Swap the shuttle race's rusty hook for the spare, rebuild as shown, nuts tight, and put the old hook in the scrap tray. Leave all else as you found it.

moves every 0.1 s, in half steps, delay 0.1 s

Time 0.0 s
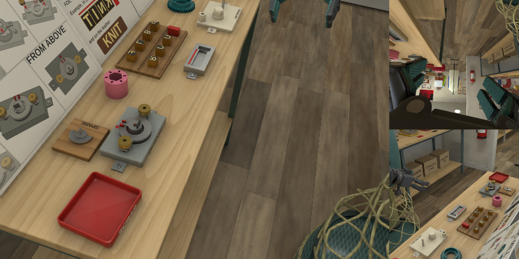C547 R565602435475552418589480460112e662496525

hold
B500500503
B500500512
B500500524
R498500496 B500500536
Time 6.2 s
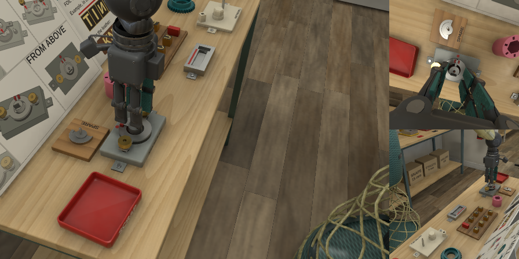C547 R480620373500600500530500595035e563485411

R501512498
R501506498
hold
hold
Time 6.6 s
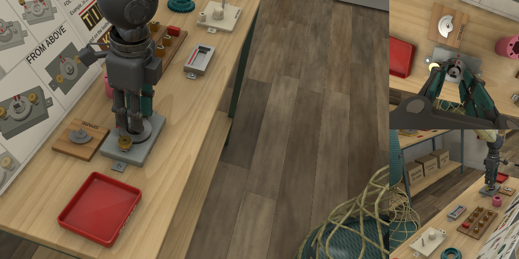C547 R480622373500600500530500595035e562486410

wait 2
R500508500
R500514500
R501520498
R501522498
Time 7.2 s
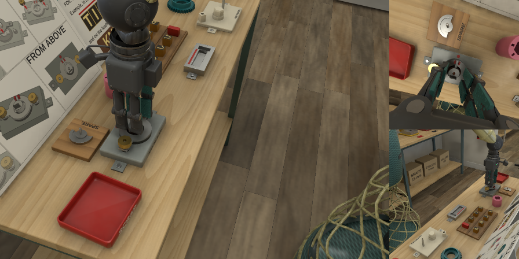C547 R479624373500600500530500595035e561487410

R501516498
R500508500
R500504500
hold
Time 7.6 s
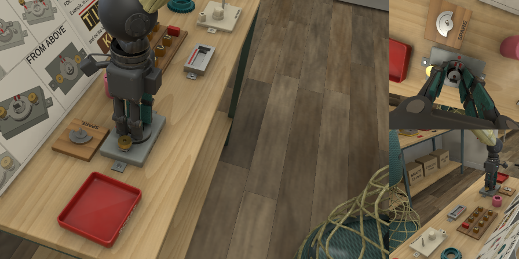C547 R479627372500600500530500595035e560488409

hold
R500498500500498500484
hold
hold
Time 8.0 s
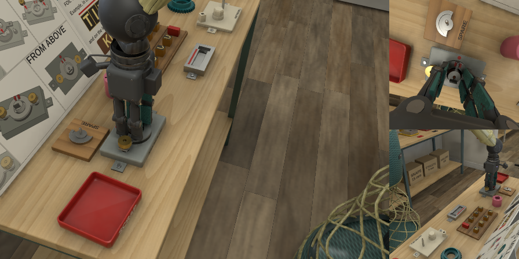C547 R479627372500600500529500596033e560488409

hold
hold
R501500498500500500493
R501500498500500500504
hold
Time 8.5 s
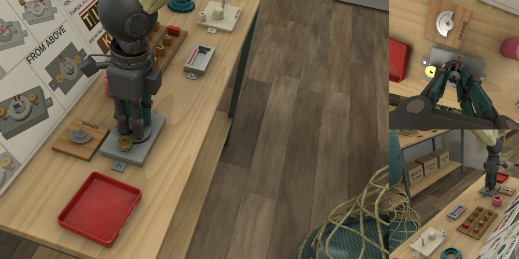C547 R479627372500600500529500596023e560488409

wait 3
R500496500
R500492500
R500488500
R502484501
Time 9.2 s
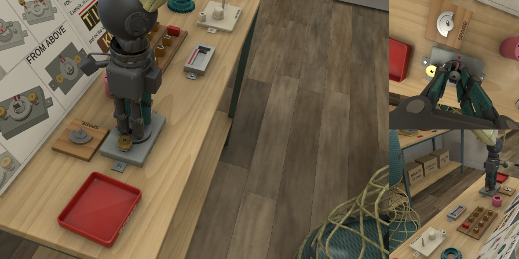C547 R479626372500600500529500596023e561488410

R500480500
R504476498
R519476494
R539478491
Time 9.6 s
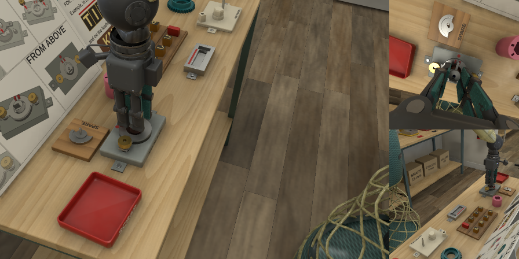C547 R480622372500600500529500596024e562486410

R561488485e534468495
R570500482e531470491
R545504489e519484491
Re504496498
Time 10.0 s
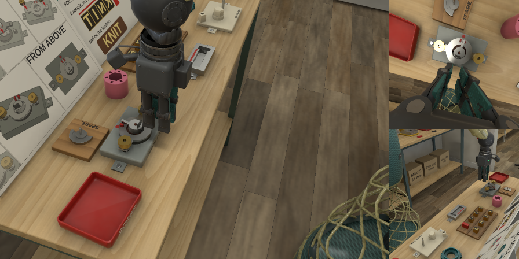C547 R493620369500600500529500596018e569479409

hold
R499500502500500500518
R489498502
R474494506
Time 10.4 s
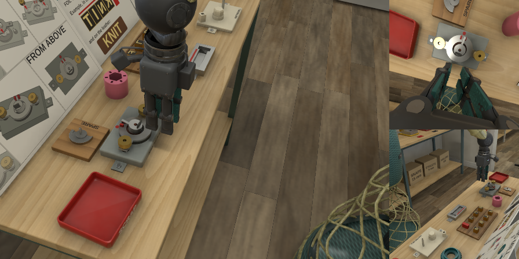C547 R493620369500600500529500596032e570478408

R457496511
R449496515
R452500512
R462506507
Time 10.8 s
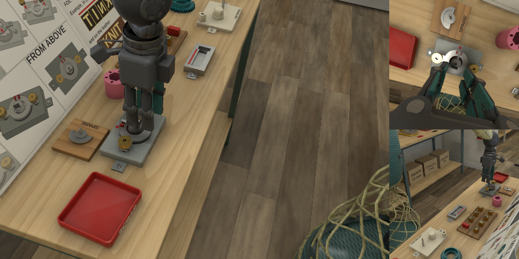C547 R483619372500600500529500596036e566482410

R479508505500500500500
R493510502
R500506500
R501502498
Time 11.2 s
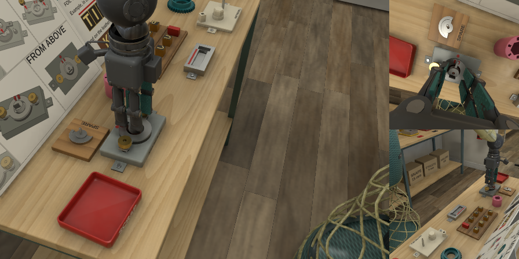C547 R479621373501600500529500596036e563485410

R501500498
hold
hold
R503506500504506508500
R505512496507510515500
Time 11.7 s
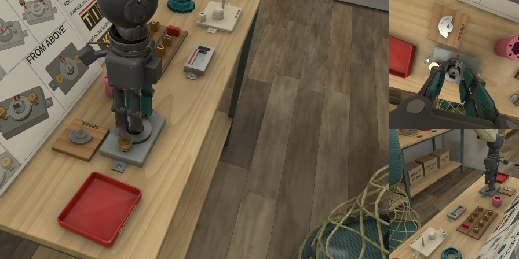C547 R480621373500600500529500596036e562485410

R506516495505510514500
R504520498503508510500
R502518501501504506500
R500510500
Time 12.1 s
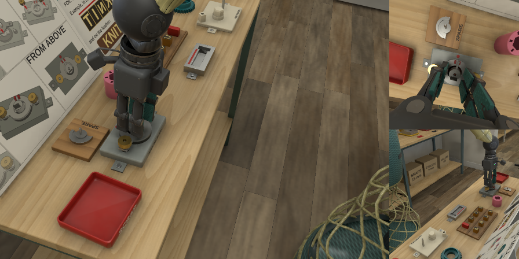C547 R480625372491600504536500593036e565484401

R501502498
hold
R500500500500500500483
hold
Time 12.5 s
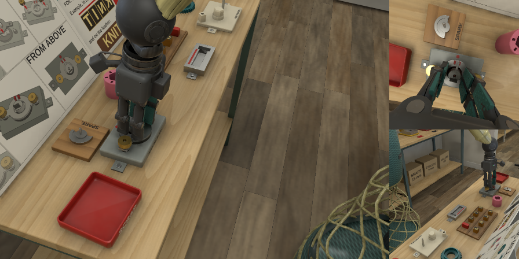C547 R480626372490599504536500593036e565484401

hold
hold
hold
R500500500500500500492
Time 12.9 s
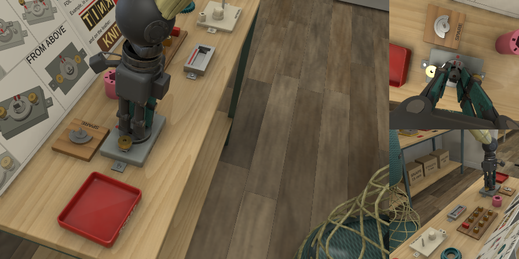C547 R480626372490599504536500593024e565484401

hold
hold
R500496500500500497500
R499492502498500493500
R497490500495500489500
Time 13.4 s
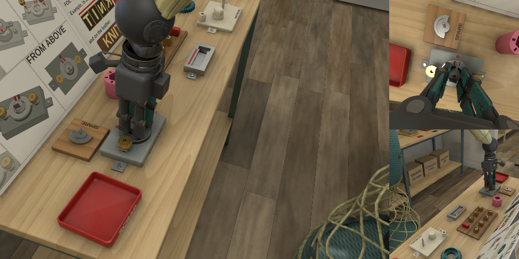C547 R480626372491600503536500593023e565484401

R497488500495500489500
R497482500497500490500
R504478498498500493500
R519478494500498497500
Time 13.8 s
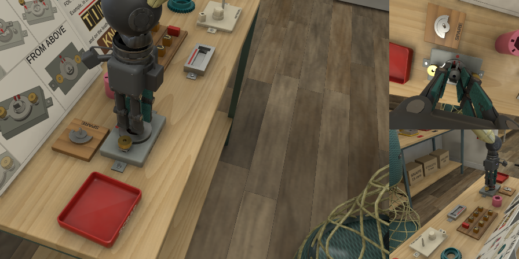C547 R480623372499600501536500593023e563485407

R539480491500496500500
R561490485500494500500e532470504
R576502481500494500500
R567526482500494497500
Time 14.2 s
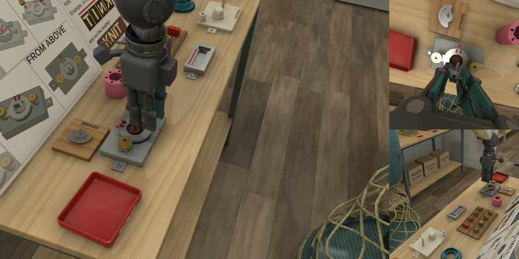C547 R488620370500600500534500594023e568480408

R549544487500494497500
R529552494
R514548498500496500500
R506534499
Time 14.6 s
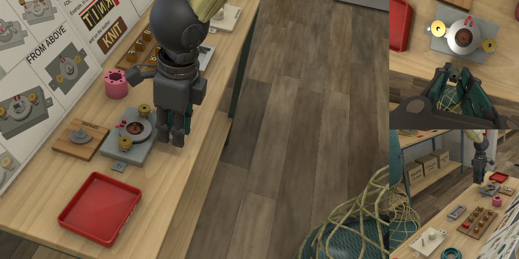C547 R499628367501600500530500595023e569480405

R501522498
R500514500
R500508500500500500511
hold
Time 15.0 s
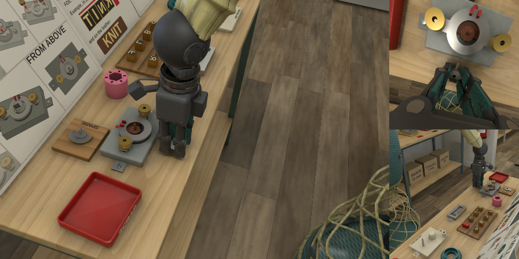C547 R500634367500600500529500596024e566483403

R500502500
hold
hold
hold
R500494500
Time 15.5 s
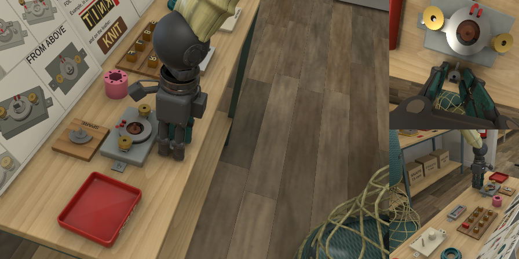C547 R500634367500600500529500596035e566483403

R500488500
R501482498
R501476498500504500500
R499470502500526500500
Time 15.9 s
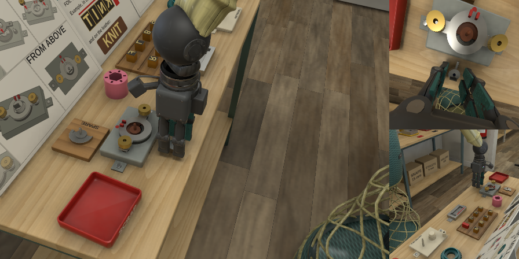C547 R500631367500600500530500595035e568481403

R496466505500550500500e526480477
R490462507500574500500e530480465
R481462516502592501500e533484452
R472470529502596501500e524494450
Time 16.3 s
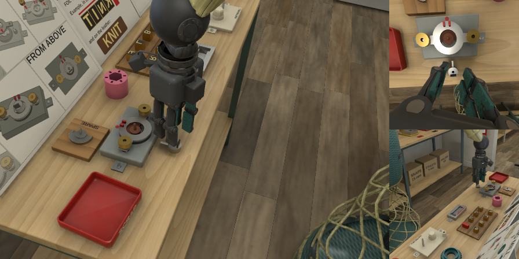C547 R498624369500600500568500574035e573478399

R462480539500598500500
R458490541500598500500
R459496539500598500500
R464500533502598501500
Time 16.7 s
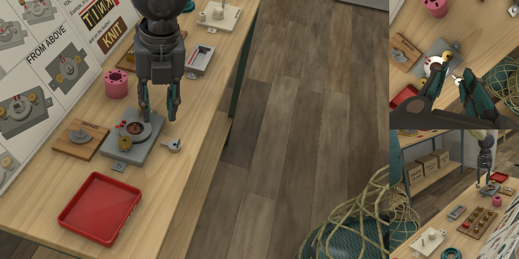C547 R489620378500600499600500498035e575479385

R469504529502596501500
R477512521502576501500
R487520515500554500500
R494524508502528501500
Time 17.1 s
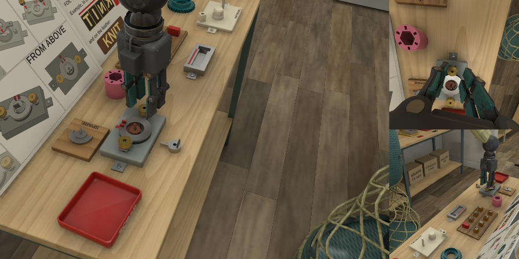C547 R484622383500600500584499446035e574484376

R499526502502508501500
R500518500
R500510500500500500465
hold
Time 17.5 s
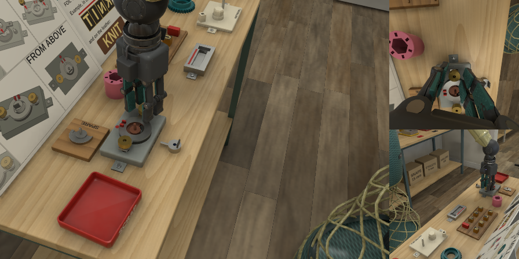C547 R483626384500600500579500439035e572488374

hold
hold
hold
hold
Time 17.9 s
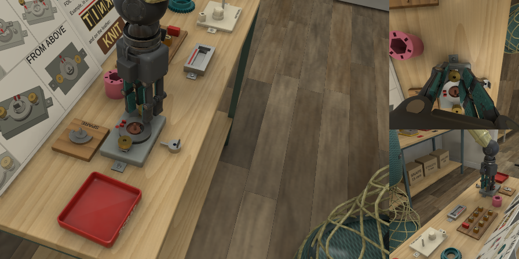C547 R483627384500600500579500439025e571488374

R500500500
hold
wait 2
R500500500500454500500e491488543
R500500500500406500500
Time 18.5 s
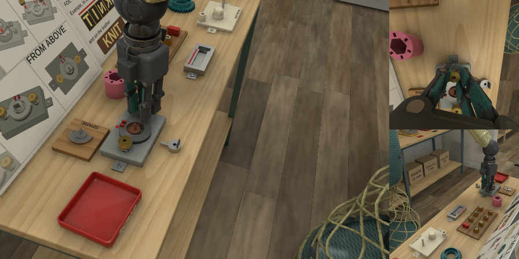C547 R483627384500600501587500451021e571487377

R500500500498392499500
R500500500498392499500
R500502500498392499500
R500502500497392498500
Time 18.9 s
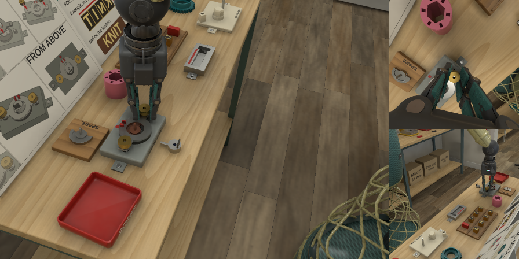C547 R483627384499600501595500531021e567484394

R500502500498392496500
R500502500498392499500e477504592
R500502500498392499500
R500502500498392499500
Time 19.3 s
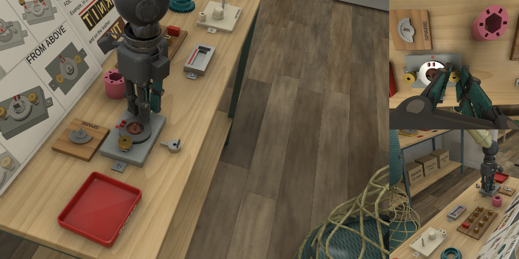C547 R483626384500600501540499592021e563484413

R500502500498392499500
R500502500498392499500e480526589
R500502500498392499500
R500502500498392499500
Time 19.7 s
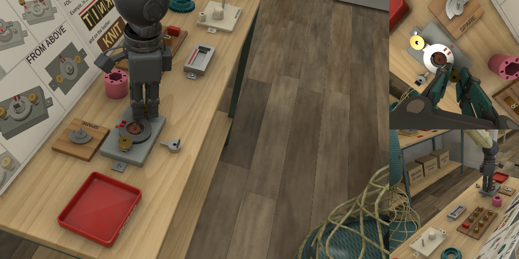C547 R483626384500600501469499595021e560487426

R501502498498392499500
R501502498500392497500e478542581
R501502498500392497500
R500502500497392498500
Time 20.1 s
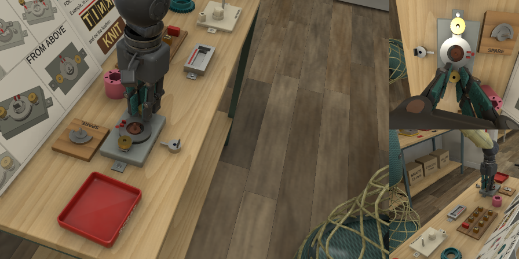C547 R483626384499600501409499541021e557494442

R501502498497392498500
R501502498498392499500
R501502498500392497500e486548554
R501502498500392497500
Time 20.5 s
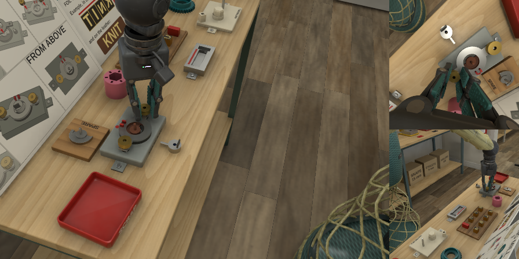C547 R483626384500600501413500451021e553506459

R501502498498390499500
R501502498498390499500e488546541
R501502498498394499500
R501502498498402499512
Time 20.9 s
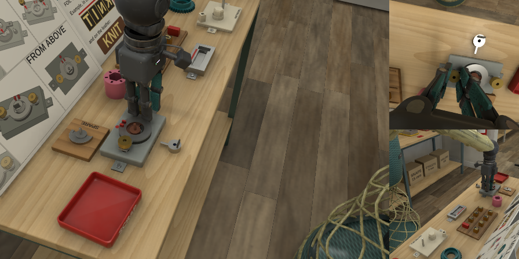C547 R483626384499600500468500405021e551513466

R501502498500440497500
R501502498500486497500
R501502498500540500500e501494496
R501500498500586500500
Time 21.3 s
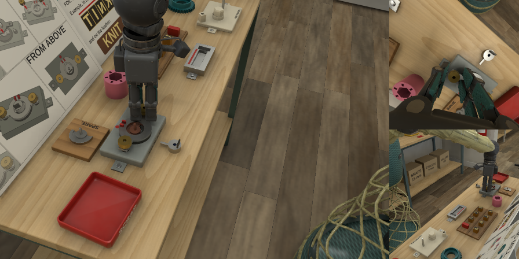C547 R483627384500600500499500400033e550517469

R501498498500604500500
R501498498502608501500e510460465
R503498500502608501500
R500498500500608500500
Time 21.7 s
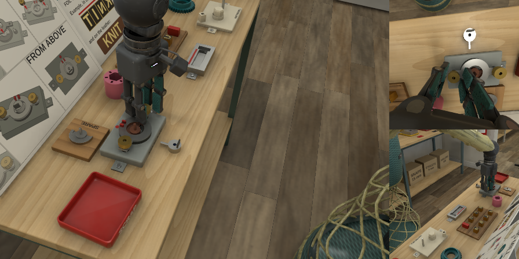C547 R483627384500600500421500438033e552508461

R500498500500608500500e510460455
R501500498502608501500
R501500498502608501500
R501498498500608500500e514462446
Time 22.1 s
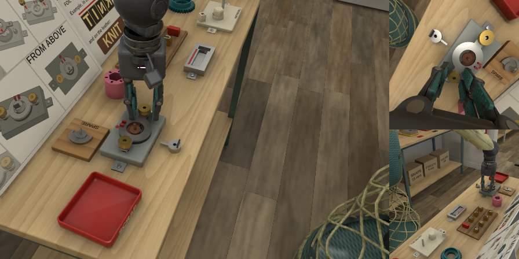C547 R483627384500600500401500517033e555499449

R500498500500606500500
R499498502500608500500
R500498500502608501500
R501498498503606500500e517470429
